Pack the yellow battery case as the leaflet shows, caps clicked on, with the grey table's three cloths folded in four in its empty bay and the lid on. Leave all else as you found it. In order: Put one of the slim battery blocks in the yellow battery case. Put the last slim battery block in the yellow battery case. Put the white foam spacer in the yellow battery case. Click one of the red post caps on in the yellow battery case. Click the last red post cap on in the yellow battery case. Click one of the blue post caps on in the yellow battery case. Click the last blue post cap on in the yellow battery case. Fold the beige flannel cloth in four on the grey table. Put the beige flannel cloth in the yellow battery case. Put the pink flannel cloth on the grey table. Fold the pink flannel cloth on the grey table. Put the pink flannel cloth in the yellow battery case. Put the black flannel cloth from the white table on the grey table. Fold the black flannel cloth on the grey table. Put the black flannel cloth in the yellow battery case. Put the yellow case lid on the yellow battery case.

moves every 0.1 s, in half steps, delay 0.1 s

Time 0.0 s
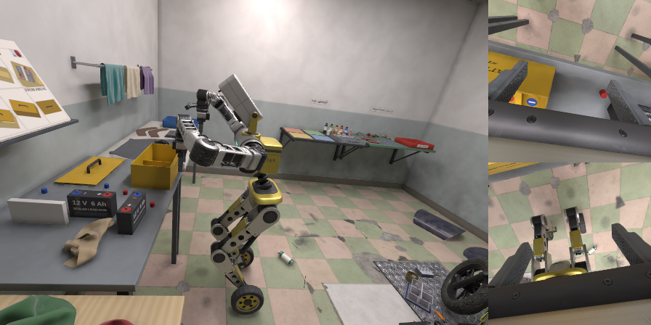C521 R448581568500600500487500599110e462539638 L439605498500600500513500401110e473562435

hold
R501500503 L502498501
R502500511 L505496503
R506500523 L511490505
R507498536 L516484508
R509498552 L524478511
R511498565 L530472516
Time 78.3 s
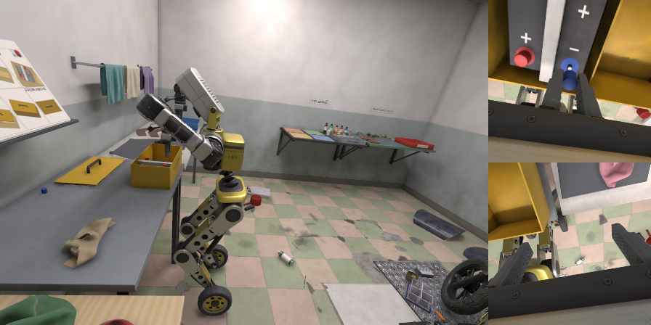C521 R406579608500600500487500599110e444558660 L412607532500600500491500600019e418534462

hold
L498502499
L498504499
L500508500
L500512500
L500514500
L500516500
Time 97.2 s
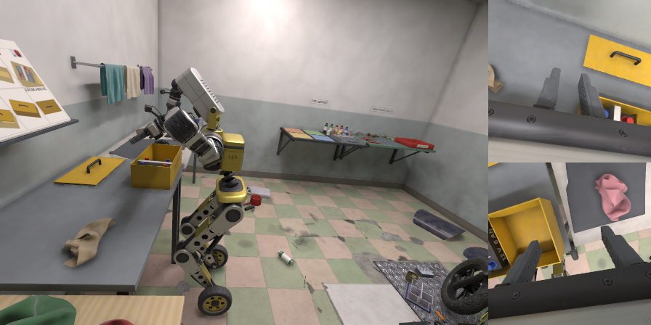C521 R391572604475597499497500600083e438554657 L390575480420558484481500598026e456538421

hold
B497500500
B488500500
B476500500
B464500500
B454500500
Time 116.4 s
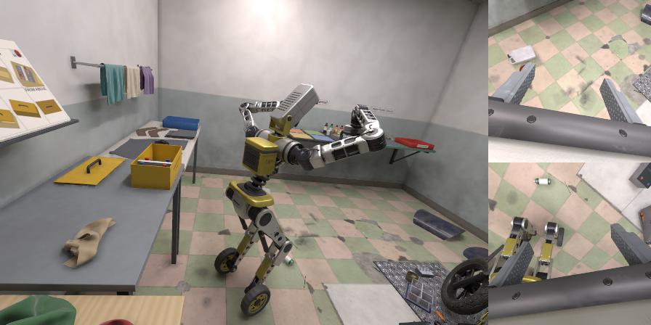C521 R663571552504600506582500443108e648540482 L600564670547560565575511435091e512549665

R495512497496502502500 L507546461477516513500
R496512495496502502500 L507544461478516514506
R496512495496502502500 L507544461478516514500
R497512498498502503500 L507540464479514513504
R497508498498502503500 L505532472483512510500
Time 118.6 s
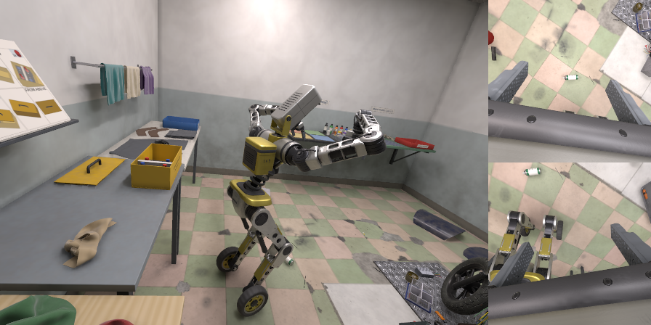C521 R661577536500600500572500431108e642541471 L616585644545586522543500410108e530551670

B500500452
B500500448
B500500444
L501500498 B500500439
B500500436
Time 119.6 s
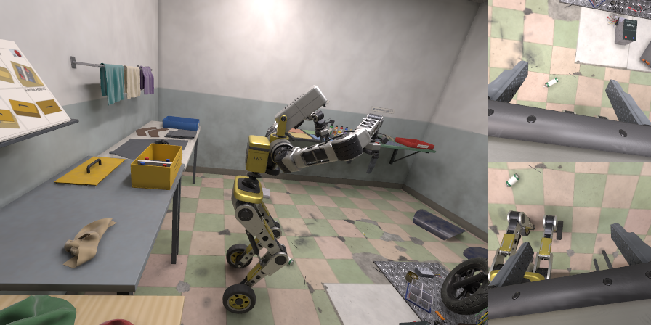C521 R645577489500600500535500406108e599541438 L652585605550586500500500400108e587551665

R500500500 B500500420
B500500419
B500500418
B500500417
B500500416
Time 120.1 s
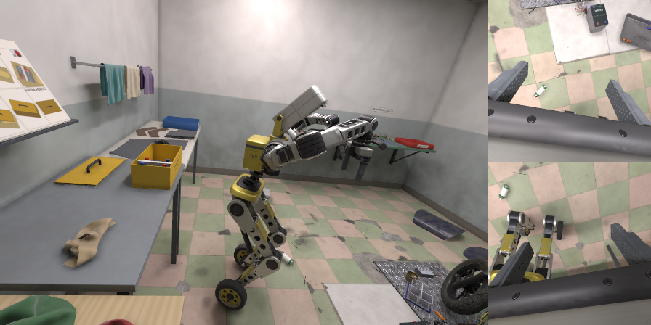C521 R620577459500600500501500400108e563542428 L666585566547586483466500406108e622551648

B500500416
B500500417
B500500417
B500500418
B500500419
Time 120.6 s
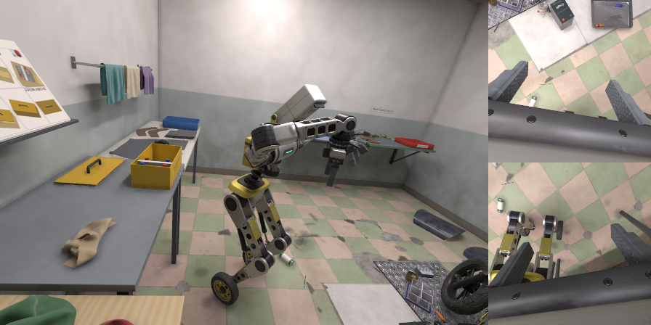C521 R589577441500600500469500405108e524542429 L667585528539586469438500422108e651551619

B500500421
B500500423
B500500425
B500500427
B500500430
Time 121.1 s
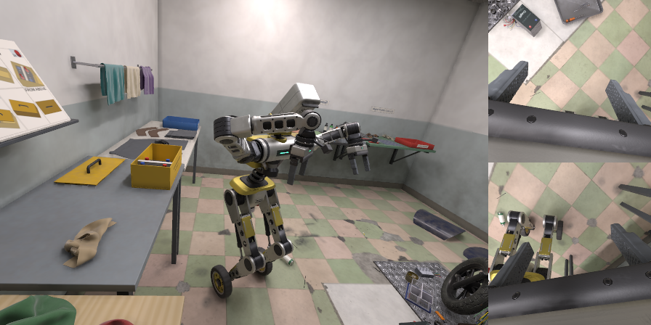C521 R556577434500600500442500418108e490542442 L656585493528586459417500444108e668551584

B500500434
B500500438
B500500441
B500500445
B500500449
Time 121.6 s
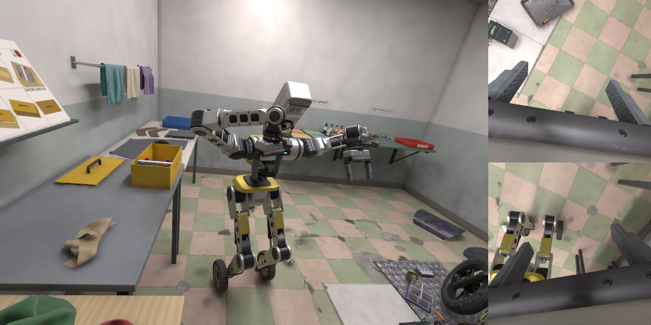C521 R528577435500600500424500435108e466542460 L640585469517586453406500465108e674551553

B500500453
R501500498 L502500501 B500500458
B500500463
B500500468
R502500501 B500500473
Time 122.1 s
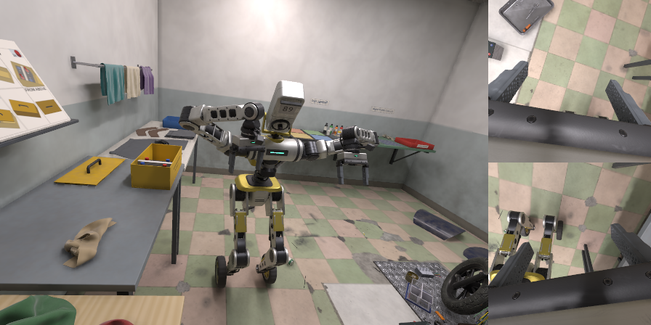C521 R511577440500600500415500447108e452542476 L627585456510586451402500480108e673551531

B500500478
B500500483
R501500498 L502500501 B500500489
Re499494504 B500500494
B501500497
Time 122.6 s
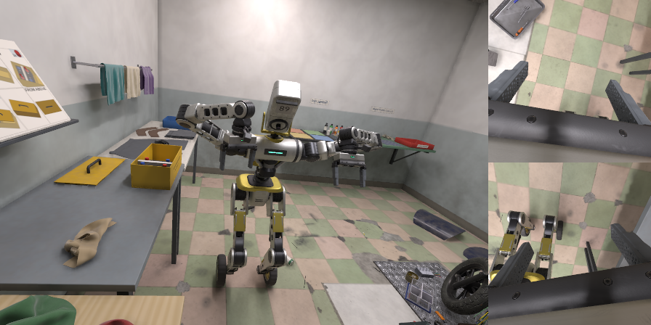C521 R503577443500600500411500454108e447541484 L620585450506586450401500488108e672551522

B503500495
B506500488
B509500481
R500500500 B512500475
L498500499 B516499469
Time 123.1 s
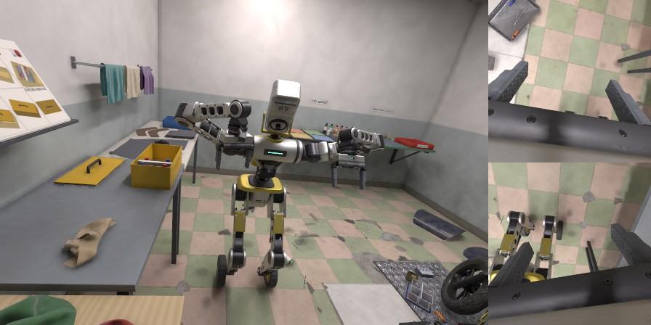C521 R499577442500600500409500459108e445541486 L616585444504586450400500493108e671551515

B519499462
R498502499 B521499457
B524499452
R499500502 B526499447
B529499441
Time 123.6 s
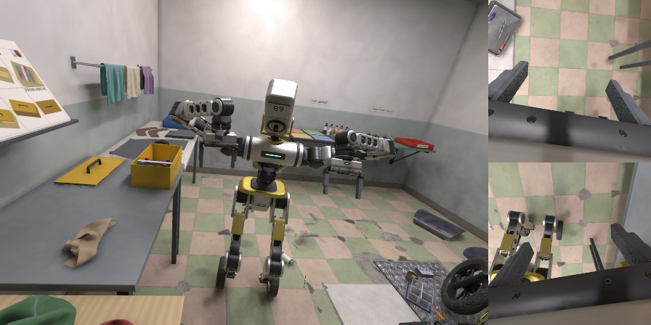C521 R483577440500600500403500474108e438541491 L598584423495586450400500509108e665551486

L498500499 B531498437
B533498433
B534498430
B536497427
B538497424
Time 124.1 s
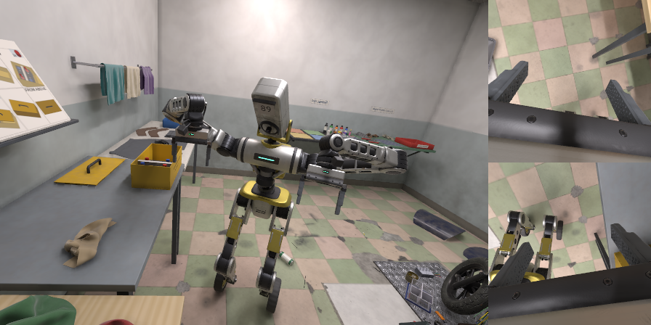C521 R458577442500600500400500499108e428541503 L565585396483586453406500534108e647551441

R497500501 B539497421
B539497420
B540497419
B540497418
B540497417
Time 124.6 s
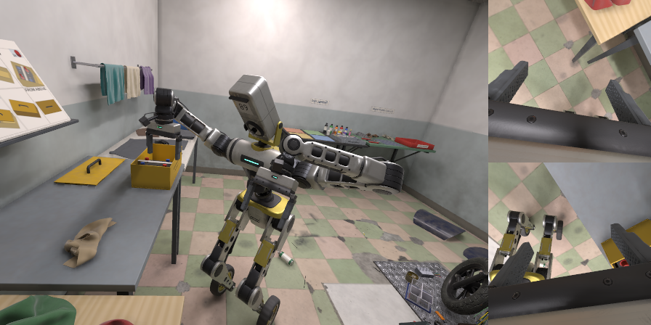C521 R430577453500600500405500530108e419541520 L517585376469586460421500561108e610551394

B541497417
B541497418
B540497420
B538497421
L501498503500500500500 B537497423
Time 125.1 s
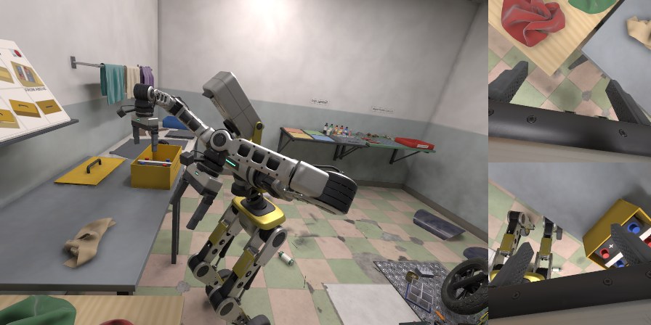C521 R406577472500600500419500558108e417541539 L465585372458586472444500583108e558551360

B536498426
L500500500 B535498430
B533498433
R500500500 B531498437
B529498441
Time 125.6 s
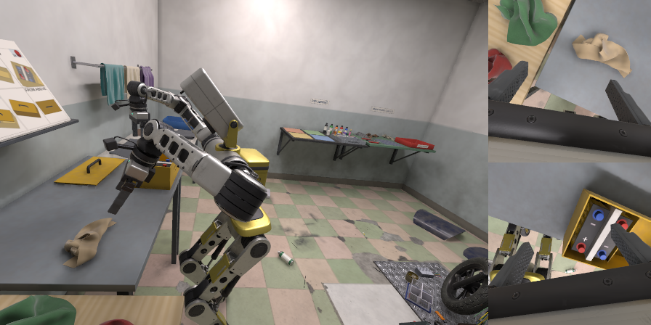C521 R392577493500600500436500577108e420541557 L424585381453587483467500594108e505550345

B527499446
B524499451
L501500498 B521499456
B518499462
B516500468
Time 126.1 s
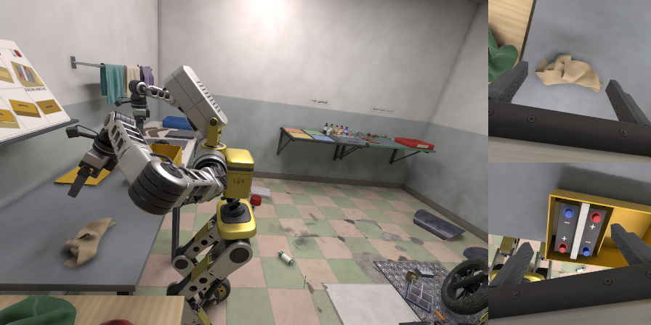C521 R384577513500600500454500589108e425541568 L391585396450587494488500599108e466551344

R499500497 B513500474
L501500498 B510500480
B507500487
B503500493
hold
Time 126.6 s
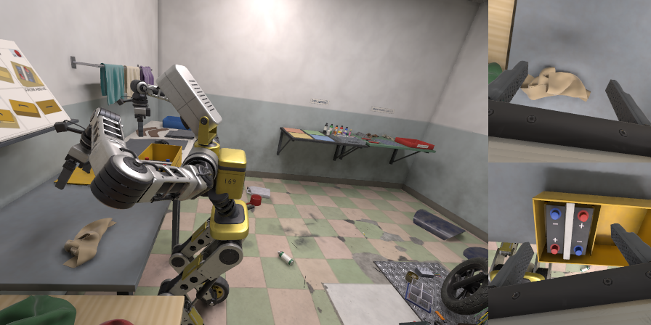C521 R382577520500600500462500592108e428541573 L380585404450587498496500600108e448551346

hold
hold
hold
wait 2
L501502498501498498500
L501504496501496498497
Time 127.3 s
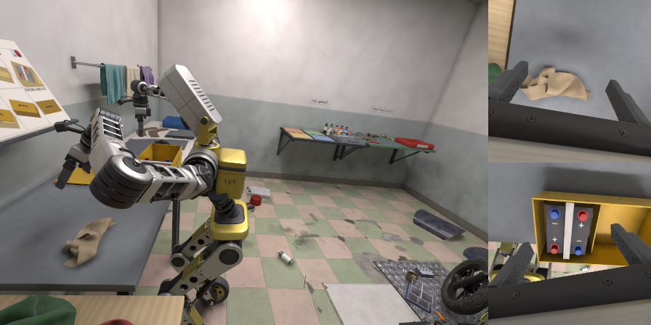C521 R383577520500600500462500592108e428541573 L380585404450587498496500600108e447551346

L501510491502490497500
L503514488503486495494
L504518483506482492500
L505522479507476490493
L506524477507474490500
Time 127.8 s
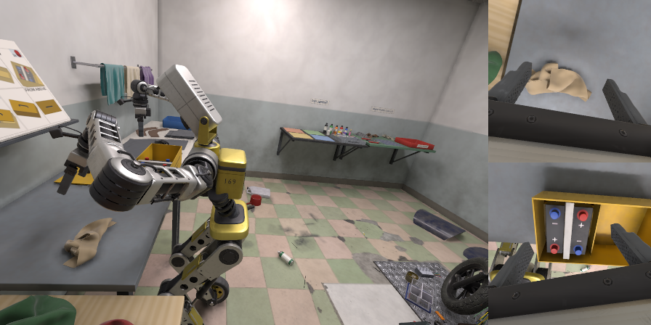C521 R383577520500600500462500592108e428541573 L381588400455589495483497598092e447552345

L506526477508472488493
L504526476508472488500
L504526476508472488493
L507526476508472488500
L507526476508472488493
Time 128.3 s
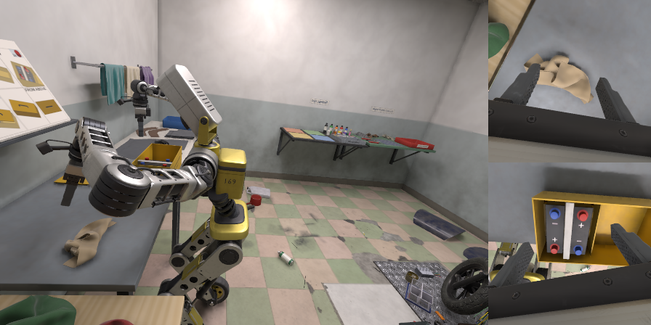C521 R383577520500600500462500592108e428541573 L382596394467594492457493590078e447554345

L506526477508472488500
L506526477508472488493
L506526477508472488500e504504498
L507526478508472488493
L507524478508472488500
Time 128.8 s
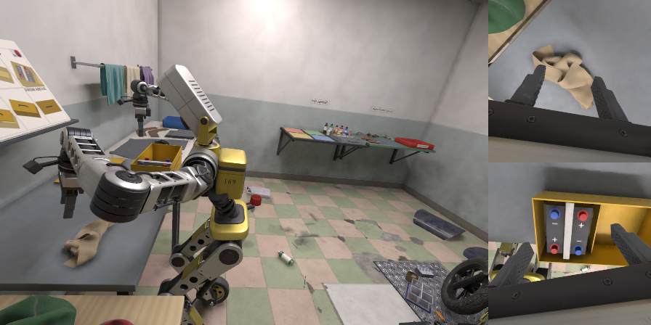C521 R383577520500600500462500592108e428541573 L384603387480598492433493574057e448557343

L506526477508472488493
L506526477508472488500
L506526480508472488494
L505526479508472488500
L505528479507472490494
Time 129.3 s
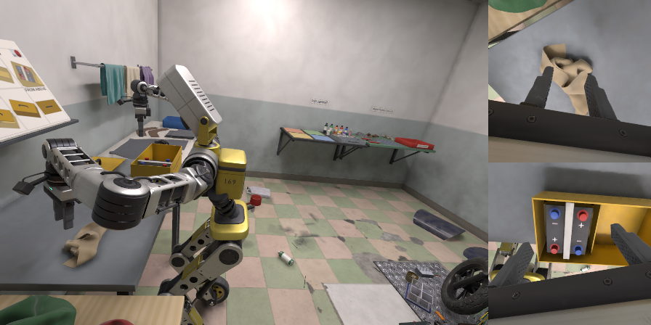C521 R383577520500600500462500592108e428541573 L386609382492600496417496555044e448560342

L505538482506474492500
L504548486504474493500
L502558489502476497500
L502564494501478498496
L501558498500482500500
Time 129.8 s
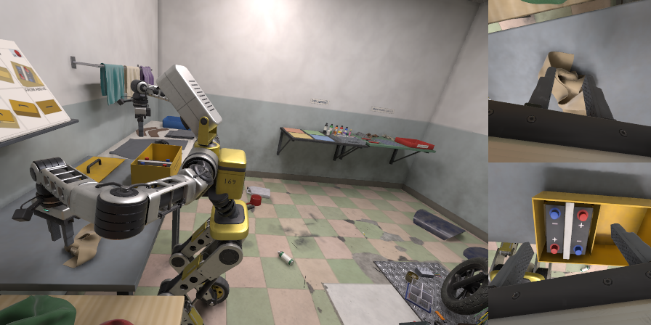C521 R383577520500600500462500592108e428541573 L387623377500600500405500530034e449565341

L499546497500488500500
L499532497500492500500
L500520500500494500500
L500508500
hold
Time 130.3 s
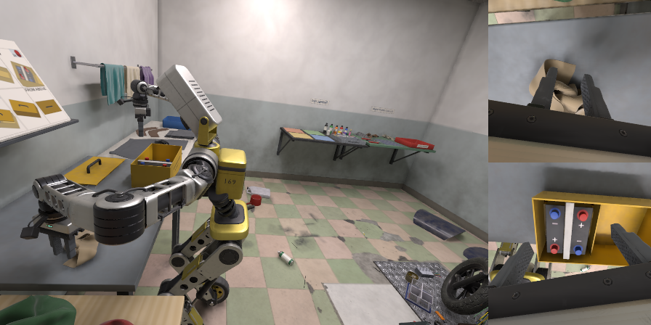C521 R383577520500600500462500592108e428541573 L387633377501600500402501520034e448568341

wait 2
L500502500
L502504501499500502497
L502510501
L502514501
L502518501
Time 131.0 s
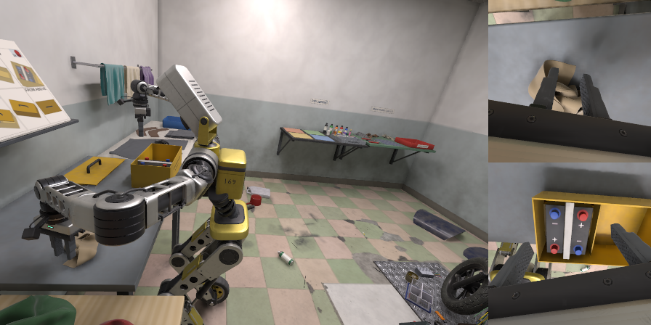C521 R383577520500600500462500592108e428541573 L387634377500600499402500520031e448568341

L503520502
L503522502
L504522501500500500497
L502520501
L502516501
